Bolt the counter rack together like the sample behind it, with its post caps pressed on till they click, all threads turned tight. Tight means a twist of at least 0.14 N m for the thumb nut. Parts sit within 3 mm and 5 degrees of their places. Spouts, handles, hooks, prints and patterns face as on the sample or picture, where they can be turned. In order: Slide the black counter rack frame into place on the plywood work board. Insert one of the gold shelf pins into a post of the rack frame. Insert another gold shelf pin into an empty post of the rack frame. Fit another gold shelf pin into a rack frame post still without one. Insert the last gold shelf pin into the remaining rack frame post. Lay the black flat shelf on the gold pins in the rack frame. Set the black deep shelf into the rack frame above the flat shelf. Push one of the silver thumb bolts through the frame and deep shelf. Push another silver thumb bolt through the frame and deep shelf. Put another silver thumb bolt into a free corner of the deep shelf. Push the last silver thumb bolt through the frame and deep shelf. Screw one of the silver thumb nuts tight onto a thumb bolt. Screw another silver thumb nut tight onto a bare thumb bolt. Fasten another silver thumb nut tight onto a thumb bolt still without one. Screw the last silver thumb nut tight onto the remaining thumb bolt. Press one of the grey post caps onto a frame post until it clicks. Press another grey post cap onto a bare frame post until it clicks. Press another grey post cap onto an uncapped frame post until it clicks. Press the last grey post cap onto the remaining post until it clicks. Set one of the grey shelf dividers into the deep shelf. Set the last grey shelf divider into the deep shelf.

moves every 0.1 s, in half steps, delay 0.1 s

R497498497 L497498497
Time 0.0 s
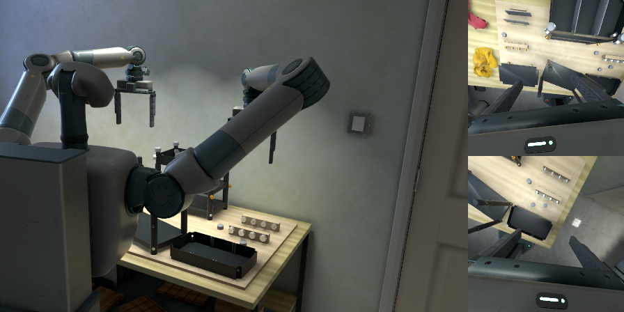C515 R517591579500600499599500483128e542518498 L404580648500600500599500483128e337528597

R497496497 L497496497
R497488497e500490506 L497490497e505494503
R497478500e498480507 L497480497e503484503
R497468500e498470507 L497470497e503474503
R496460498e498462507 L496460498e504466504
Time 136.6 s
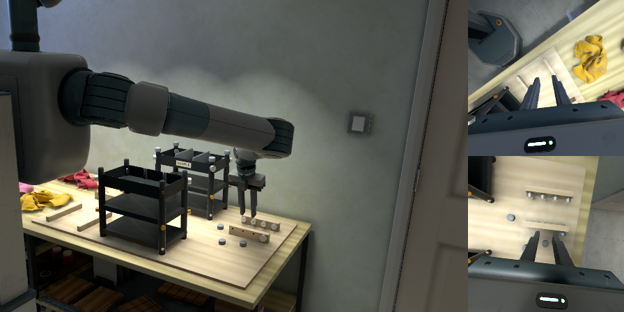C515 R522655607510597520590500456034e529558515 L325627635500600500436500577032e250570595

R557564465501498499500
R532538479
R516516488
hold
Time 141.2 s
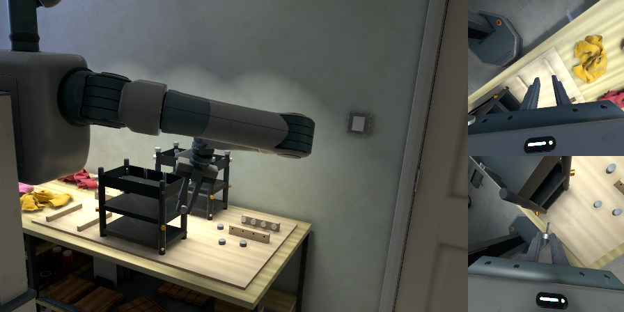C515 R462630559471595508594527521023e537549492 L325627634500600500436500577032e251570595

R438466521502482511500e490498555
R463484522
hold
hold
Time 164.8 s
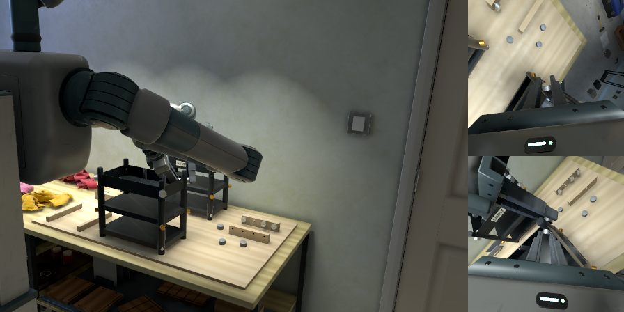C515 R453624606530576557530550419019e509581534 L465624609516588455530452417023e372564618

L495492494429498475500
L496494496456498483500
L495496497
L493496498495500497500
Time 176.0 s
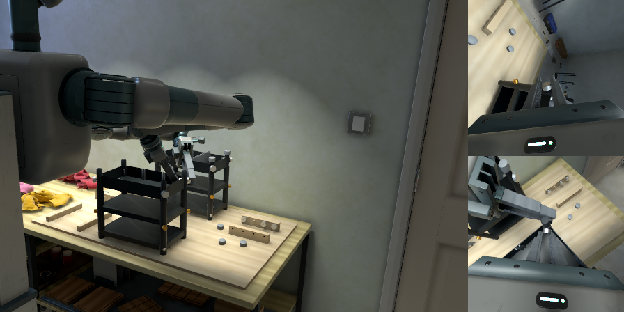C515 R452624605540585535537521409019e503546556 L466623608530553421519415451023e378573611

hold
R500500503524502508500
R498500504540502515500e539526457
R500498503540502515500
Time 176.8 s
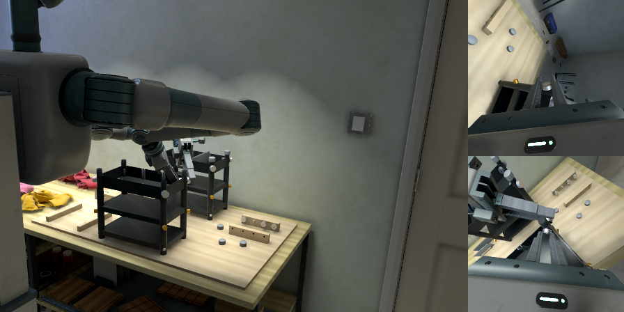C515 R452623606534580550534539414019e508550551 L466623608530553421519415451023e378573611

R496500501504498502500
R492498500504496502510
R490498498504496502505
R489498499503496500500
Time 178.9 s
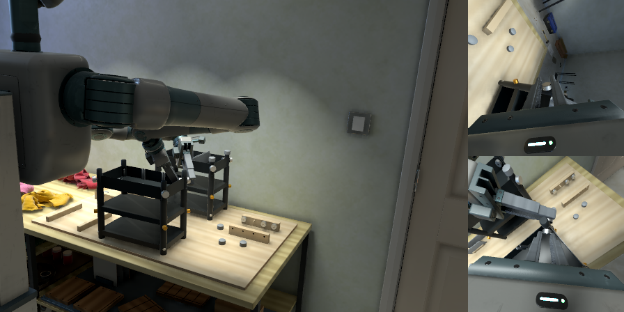C515 R452623606535583544537531412021e507548552 L466623609530553421519415451023e378573611

hold
hold
R500498503522500507500
R500498506537500515500
R500498506536500513500
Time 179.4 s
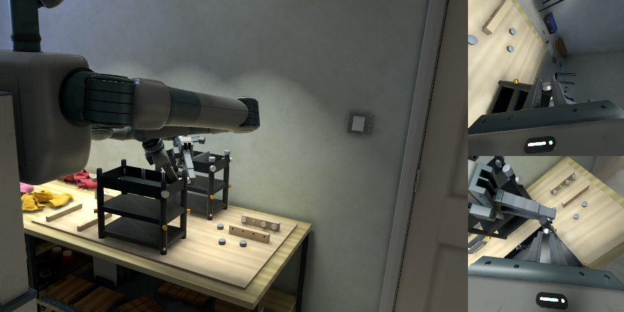C515 R452623606534582546537533413019e508549551 L466623609530553421519415451023e378573611

R500498503
hold
hold
hold
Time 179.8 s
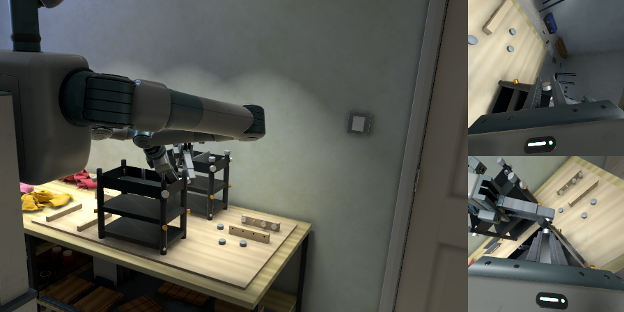C515 R452623606530577557535547419019e511553546 L466623609530553421519415451023e378573611

R496500501
R490500501504500502510
R489500499504500502505
R489500499501500501500
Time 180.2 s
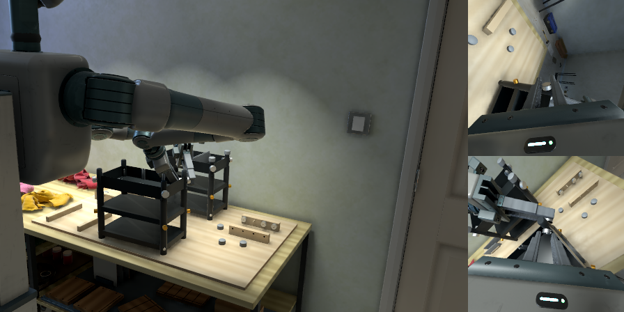C515 R452623606530576558535548419024e511553546 L466623609530553421519415451023e378573611

R493500498488500495500
R496498496474500489500
R497496497474500489500
R499498499
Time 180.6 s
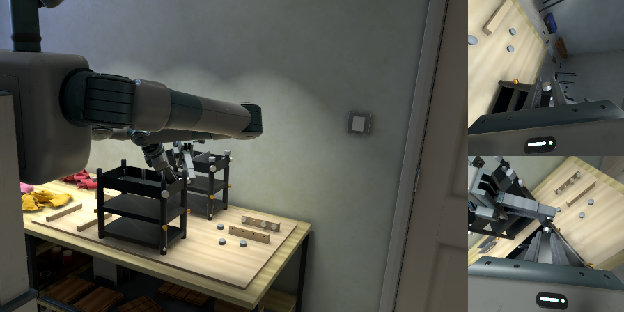C515 R451623606533580551536539415024e509552549 L466623609530553421519415451023e378573611

R501498499
R504498499
R506498500
R504498502500500500496
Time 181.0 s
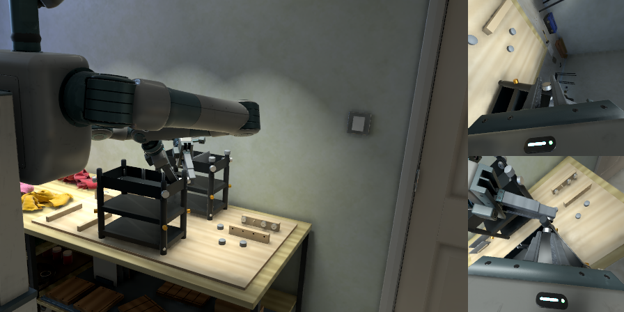C515 R452623606534581547537535414024e508550551 L466623609530553421519415451023e378573611

R504498502
R503498503501502499480
hold
hold
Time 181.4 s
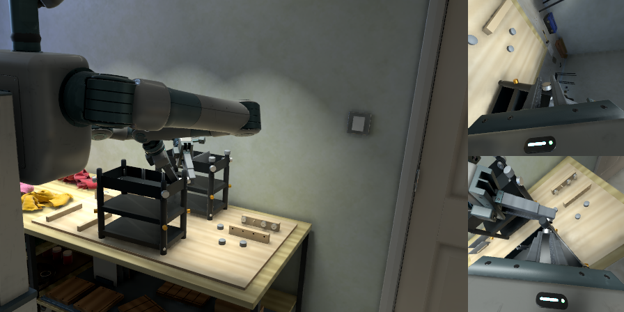C515 R452624606534581547537535414019e508550551 L466623609530553421519415451023e378573611

hold
R498498504521500508500
R498496504537500515500e536550444
R498496504537500515500
hold
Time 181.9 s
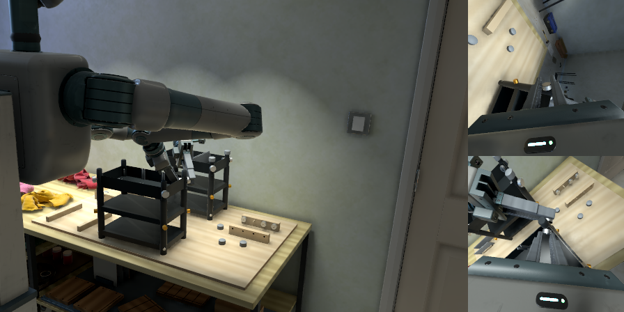C515 R452624606531578554536543417019e510553547 L466623609530553421519415451023e378573611

hold
hold
hold
R494496500
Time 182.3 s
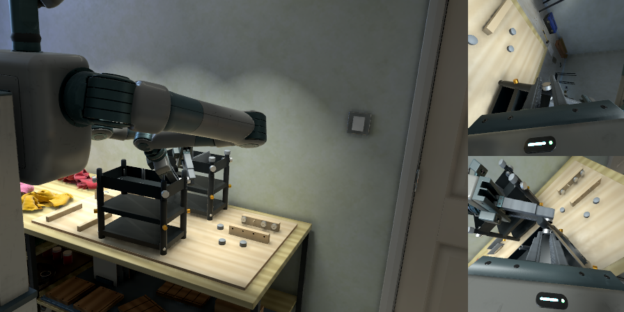C515 R452623606528575560534551421019e513557544 L466623609530553421519415451023e378573611

R490496498504500502510
R487496498504500502505
R489498499501500499500
R495500497486500494500
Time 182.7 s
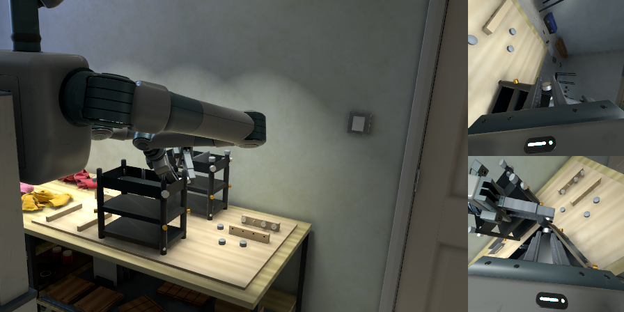C515 R451623606528575560534551421024e512558544 L466623609530553421519415450023e378573611

R497498497472500487500
R497498497474500489500
R497498497
R501498499
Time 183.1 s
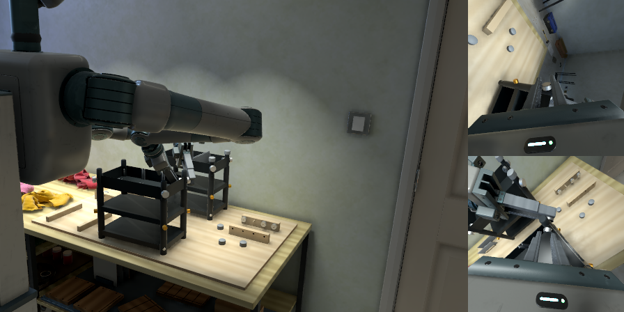C515 R451623606532579552536540416024e509555549 L466623609530553421519415450023e378573611

R506496500
hold
R504498502500500500496
R504498502
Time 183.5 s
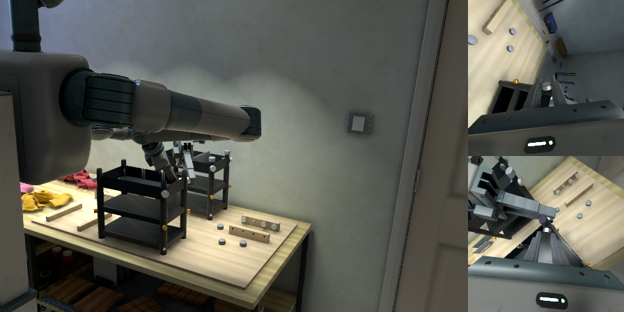C515 R452623606533580550537538415024e509554549 L466623609530553421519415450023e378573611

R504498502500502500476
hold
hold
hold
R498496504522500507500
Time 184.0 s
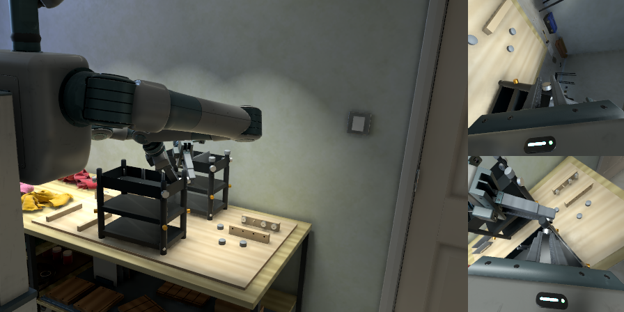C515 R452624606533581549537537415019e509554548 L466623609530553421519415451023e378573611

R498496504537500515500
R498496504537500515500
Re518534463
hold
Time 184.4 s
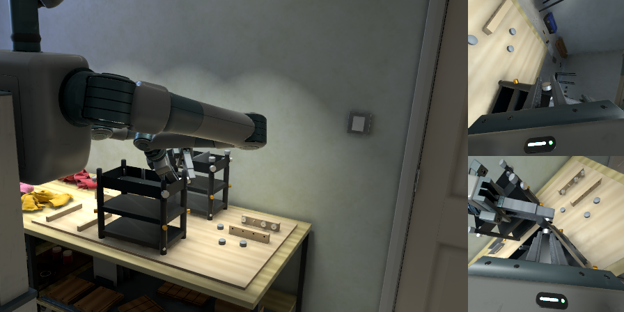C515 R452623606527574561534552422020e513558543 L466623609530553421519415450023e378573611

hold
hold
hold
R496496501504502502510
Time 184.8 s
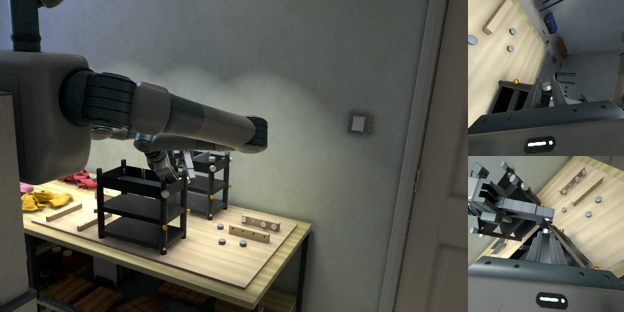C515 R452623606527573562533554422019e514560541 L466623609530553421519415450023e378573611

R494496500503502500504
R493500498 L495498494500502500511
R489500497
R483498493503498500500
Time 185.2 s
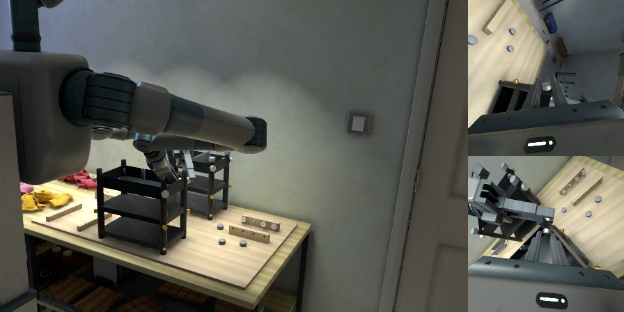C515 R452623606528573562533554422023e513561541 L465623609530553421519415450034e378573611

R482494489 L496492504
R481488485 L495486515
R480480481e495494510 L496480525
R479476476e492492512 L497476530
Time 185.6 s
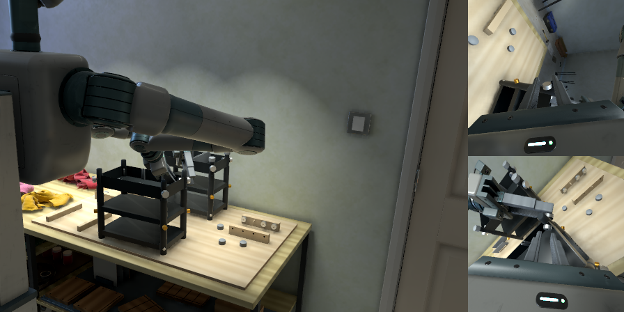C515 R449622604527573563533555423023e512562542 L465622610529553420519415451034e380571610

R483480481 L494474527509504495500e544450490
R491488487 L491472516518510490500e492478518
L478468517528518483500e439504546
L459456529535526476500
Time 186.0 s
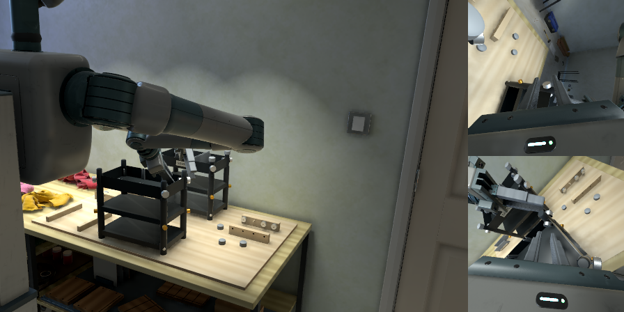C515 R447619601527572563533555423023e511561544 L466618616528557423514418445034e386563609

R494492500499500499500 L440444541543532473500
R492472500495496491500 L421438550546538470500
R494450505489490485500 L404438551547542471500
R503432521483484478500e490424536 L391440555547544474500
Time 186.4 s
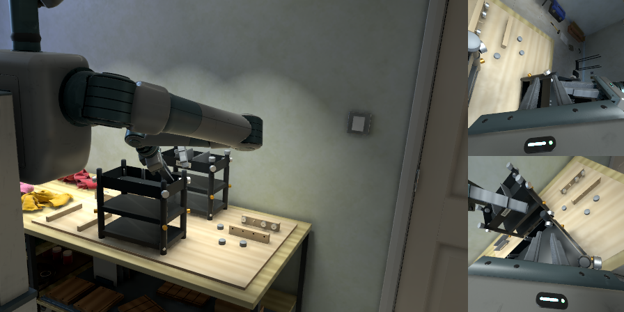C515 R446617602528573563536553423023e510560545 L455609623524572434488435425034e368563620

R521426538479482473500e497402530 L381444556547546477500e392460551
R541436552476478470500e505398517 L375452556544548480500e393460542
R562454560473476467500e513410502 L371460554543550482500e395462535
R586482565471474467500e519430488 L367472550542552487500e394474525
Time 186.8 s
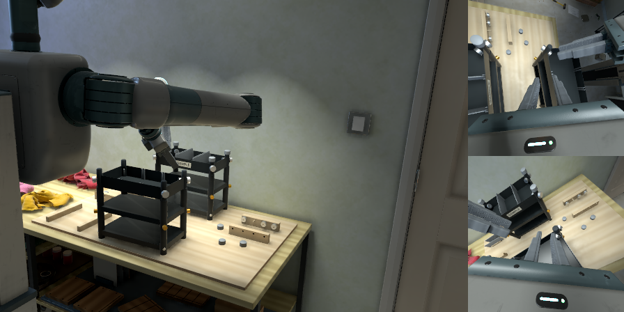C515 R451605609533575557552535423023e509545550 L434600633519586452459462417034e347557629

R603508569469474469500e519450483 L367482547542554489500e393478518
R614538567470474470500e517472482 L368500541539556492500e392486511
R617558564470474473508 L374516533539556495500e398490506
R613578557472476474500 L387534524536552498500
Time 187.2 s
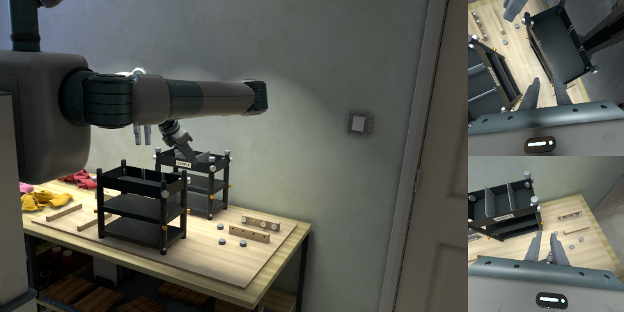C515 R468608622540578548569509428025e512534548 L410598641512595470431486429034e327552632

R609592550474478477500 L405550510533548500500
R603606542476478479500 L428568498527542503500
R600614537477480480500e487548512 L450574489522536504500
R592620530478482482500e482550513 L473568484517528504500
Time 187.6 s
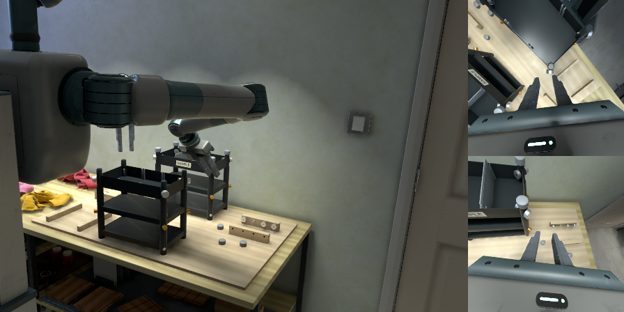C515 R487625631545580541578488438031e513538547 L394608643505599487413498450034e310554631

R585624526481482485500e473560521 L489552485511518501500
R580630520479482486500e469568520 L498528489506510500500
R574634517481484488500e464578519
R566632513482484489500e456584523
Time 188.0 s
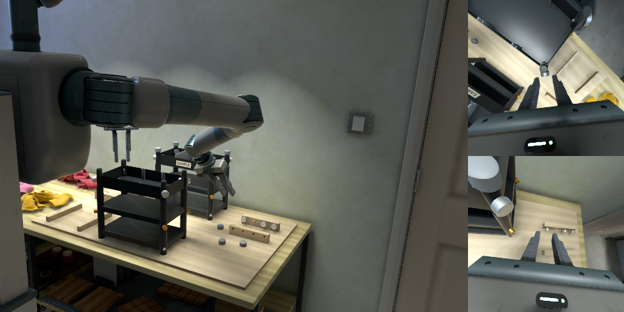C515 R503647637548580535582473450031e509547550 L392616641503600493408500460034e307558630

R556624509485486489500e452582522
R542600505486488491500
R527572500490492492500
R511538498
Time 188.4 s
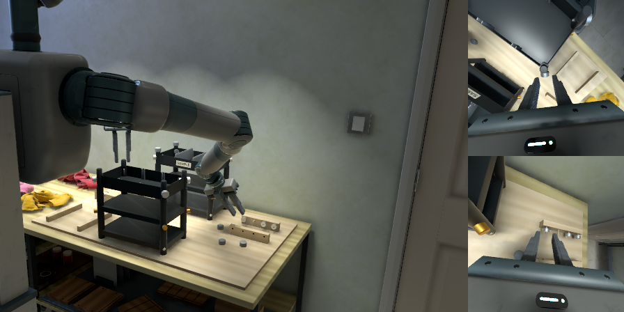C515 R513667639551580531584463459031e502560554 L392616641503600493408500460034e307559630

hold
R500502497
R499500496500498500500
hold
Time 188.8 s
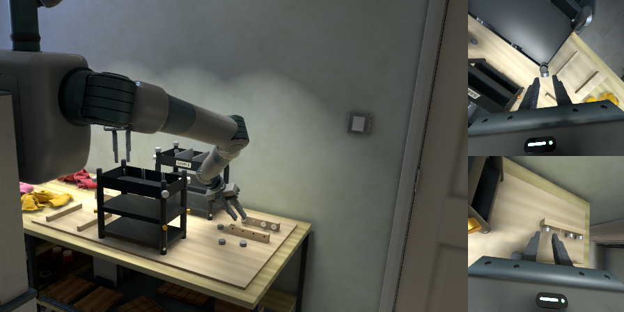C515 R514670639551580531583462461031e499563554 L392616640503600493408500460034e307559630

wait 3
L500498497
R502498496 L503498497
hold
hold
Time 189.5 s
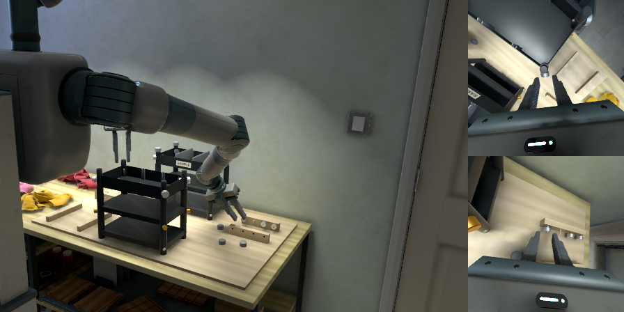C515 R514671639551580531584461461031e500563554 L392616641503600493408500460034e307559630

hold
R507506502 L500514497500502500500
R512516505 L502530496501506501500
R517522507 L502542493501508501500
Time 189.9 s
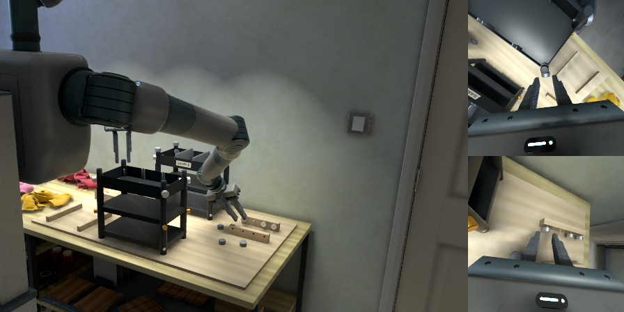C515 R515672640551580531584461461031e499565554 L393619640503600493408500461034e307560629

R515522508 L503540495503508500500
R511514503 L502526496
R504504502503500500468 L500512497500502500466
R500498497
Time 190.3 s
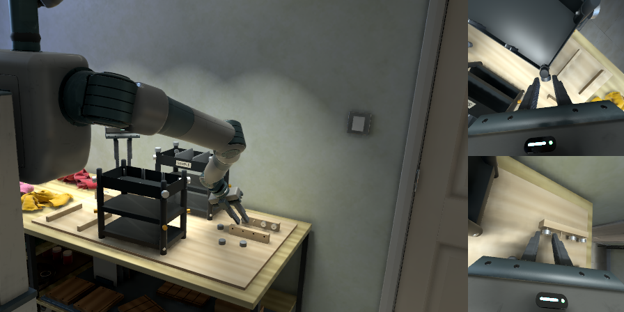C515 R517675641551580531584462461026e497567554 L393624640502600494407500465034e308562629

L500498497500500500500
hold
R497498494
R490498480 L499498496503500500500
R483494467e515490492 L499498496504498502500
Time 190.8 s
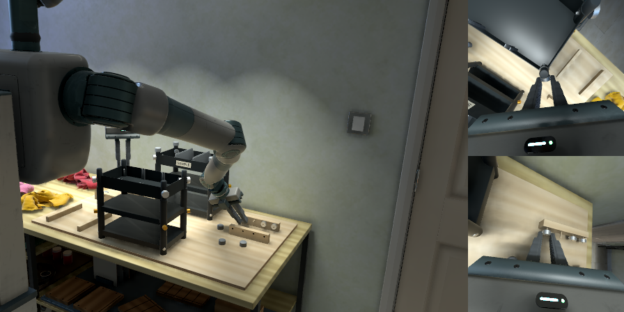C515 R517675641551580532584462461019e497568554 L393624640502600494407500464023e308562629

R473474470499496501500e520474495 L499496496504498502500
R465446485497492503500 L499496493504496502500
R449410497496488504500 L499496496504496502500
R435384502497484505500e530418500 L499496496504496502500
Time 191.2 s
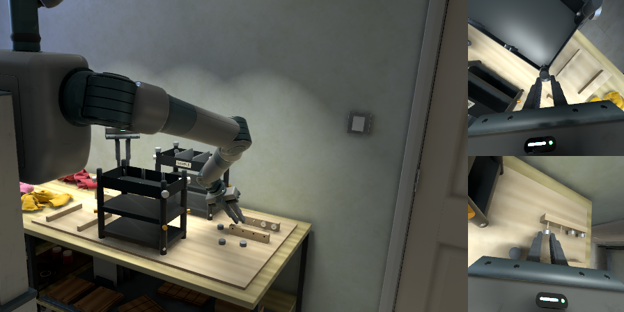C515 R513672637550580532585462463019e502563552 L393624640501600496407500463023e308562629

R422368500497484505500e527406500 L499496496504496502500
R415364498497482505500e518406505 L499496496504496502500
R408364494497482503500e511408506 L499496496504498502500
R404368492497482503500e504414507
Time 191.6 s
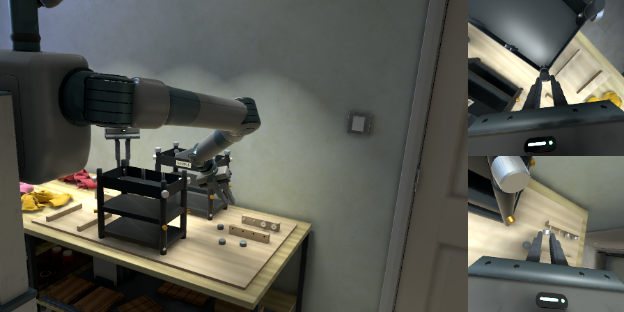C515 R501650637544582536589464472019e507547552 L393624639500600499408500461023e308562629

R397370487498482504500e500416508
R392374484497482505500
R385384480497480505500
R378392478497478505500
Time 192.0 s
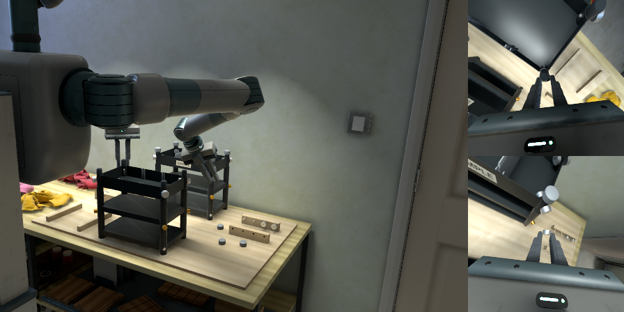C515 R483628635538583540592466483019e508531552 L393624639500600500408500460023e309562629

R370402475498478504500e473440521
R363414470500476506500e463442528
R353432465500474506500
R346452463500472506500
